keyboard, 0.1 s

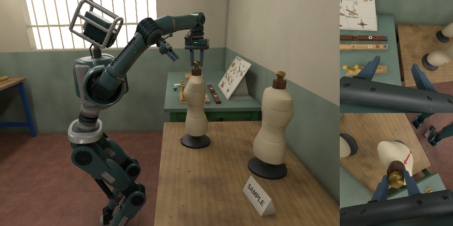R 131 209 1200, 1 100 0, -92 1 38, 36. L 33 242 1619, 68 71 -20, -28 -1 -96, 76. Base. Camera 651, -1 37 93, 100 2 0

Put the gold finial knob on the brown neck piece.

R> z8
